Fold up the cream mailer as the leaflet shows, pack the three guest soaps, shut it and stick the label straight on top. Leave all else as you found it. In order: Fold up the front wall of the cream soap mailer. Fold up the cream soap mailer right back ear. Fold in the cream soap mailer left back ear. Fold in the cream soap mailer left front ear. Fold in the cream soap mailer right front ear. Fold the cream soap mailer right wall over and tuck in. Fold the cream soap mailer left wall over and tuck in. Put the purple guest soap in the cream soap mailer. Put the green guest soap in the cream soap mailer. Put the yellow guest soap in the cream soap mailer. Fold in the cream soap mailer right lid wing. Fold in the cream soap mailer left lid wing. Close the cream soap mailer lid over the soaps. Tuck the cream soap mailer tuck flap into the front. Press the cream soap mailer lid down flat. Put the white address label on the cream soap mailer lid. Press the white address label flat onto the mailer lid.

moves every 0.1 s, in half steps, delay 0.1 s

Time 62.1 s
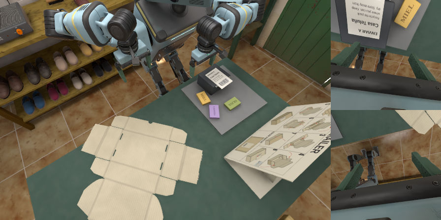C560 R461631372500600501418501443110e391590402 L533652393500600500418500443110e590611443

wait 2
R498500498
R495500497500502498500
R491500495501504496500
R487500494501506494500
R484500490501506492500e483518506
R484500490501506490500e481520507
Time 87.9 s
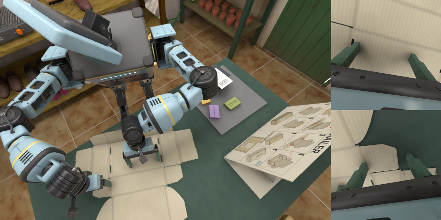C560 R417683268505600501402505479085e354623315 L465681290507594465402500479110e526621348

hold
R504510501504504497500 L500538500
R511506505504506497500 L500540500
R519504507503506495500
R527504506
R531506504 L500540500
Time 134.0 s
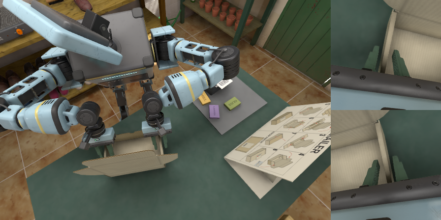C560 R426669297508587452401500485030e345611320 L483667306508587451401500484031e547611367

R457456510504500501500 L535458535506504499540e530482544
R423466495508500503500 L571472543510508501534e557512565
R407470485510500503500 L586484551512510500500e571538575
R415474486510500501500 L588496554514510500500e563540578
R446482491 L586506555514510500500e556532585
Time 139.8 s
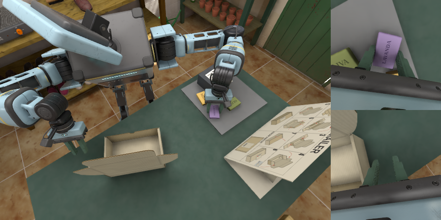C560 R405657297507591459401500485030e325611330 L547680350499598481400500507046e574639432

L499468504
L488438504500500500500
L469422496
L442440476500496500500
L419466457500494500500e499458417
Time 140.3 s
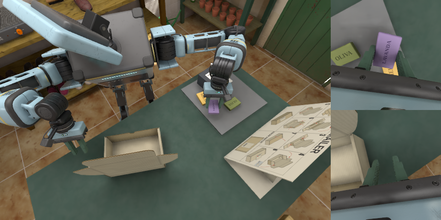C560 R405657297507591459401500485030e325611330 L540666349499598481400500505046e574635425

L410480450502494500500
L408482448500494500500
L408484448
L408484448500496502500e468456401
L406482450500494502500
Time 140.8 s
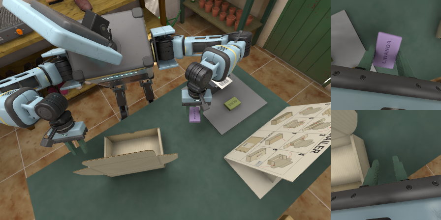C560 R405657297507591459401500485030e325611330 L518661336500598481400500501046e571625403

L406482450500494500500
L406482450498494500500
L408484450498494500500e438464414
L408486448500496500500e432466419
L408490448500496500500e427472423
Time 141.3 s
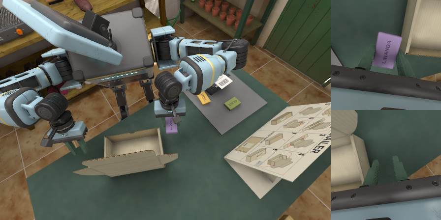C560 R405657297507591459401500485030e325611330 L492657323501598481400500495046e557614377

L408494446498494500500e424476430
L409496444498494500500
L409498444500494502500
L410500446500496502500
L408500446498496500500
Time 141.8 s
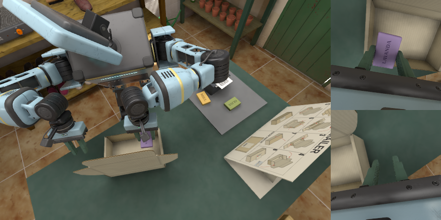C560 R405657297507591459401500485030e325611330 L467655308502598482401500490046e535609358

L410500446498494500500e403492457
L409502444498494500500
L414508447498496500500
L438542462
L469578478500498500500
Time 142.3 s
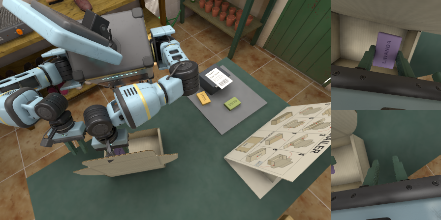C560 R405657297507591459401500485030e325611330 L442659293503598482401500485046e505611344

L491600491
L497598496
L502568500
L502534500
L502518502
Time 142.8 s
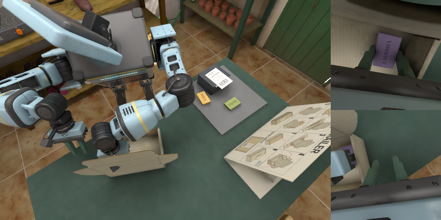C560 R405657297507591459401500485030e325611330 L441679292503598482401500485046e505620341

L500516500498500500511
L500510500
hold
hold
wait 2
L500498500e498490502
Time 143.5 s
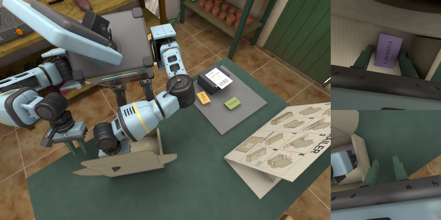C560 R405657297507591459401500485030e325611330 L441681292503598481401500485057e505621341

L500464500
L500422500
L500400502
L500404500
L500442500
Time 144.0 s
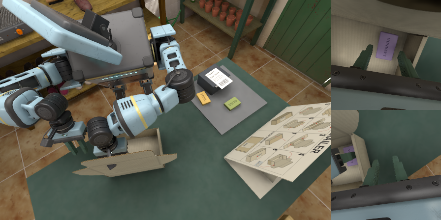C560 R405657297507591459401500485030e325611330 L441665292503598481401500485057e504612344

L500480500
hold
hold
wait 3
L498500502
hold
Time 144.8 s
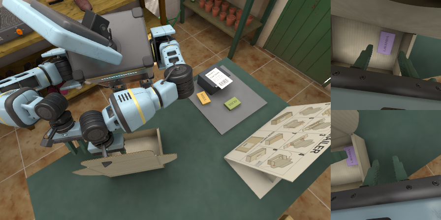C560 R405657297507591459401500485030e325611330 L441660292503598481401500485057e504611344

hold
hold
L537490521500496500540
L575482544500494500540
L592476554500492500540
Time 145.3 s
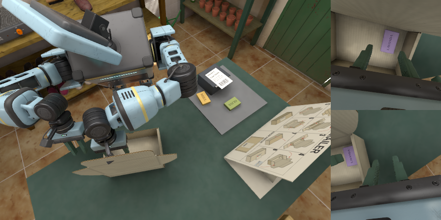C560 R405657297507591459401501485030e325611330 L446658295504598481401500483066e507610345

L590478552502492500529e591484542
L588484552502492500500e588484548
L590490552502492500500
L592496552500490500500
L592502550500490500500
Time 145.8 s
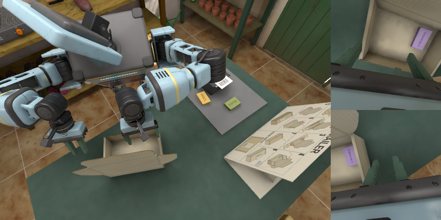C560 R405657297507591459401501485030e325611330 L473654311505598481403500474102e536607359

L590506550502492500500
L590506550502492500500e574512566
L589506548502492500500e568512571
L592508550500492500500e565520576
L591510548500492500500e561528578
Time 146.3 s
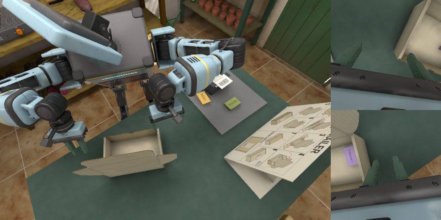C560 R405657297507591459401501485030e325611330 L495656323506598482405499468102e553610374

L591510548502492500500e556530581
L591512548502492500500e550534584
L589512548500492498500e544536587
L589512548500492498500
L591512548502490500500
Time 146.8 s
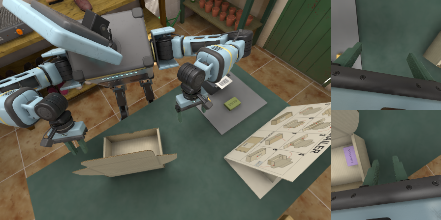C560 R405657297507591459401501485030e325611330 L522659337507598482408500460102e570621402

L591512548502490500500
L591512548500492500500
L591512548500492498500
L591512548500492498500
L591512546500492500500
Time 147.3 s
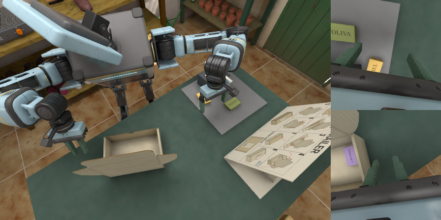C560 R405657297507591459401501485030e325611330 L545662349509598483411500454102e574631421

L589512546500492500500
L589512548502490500500
L585510545502492498500
L552506527500496498500
L518502510
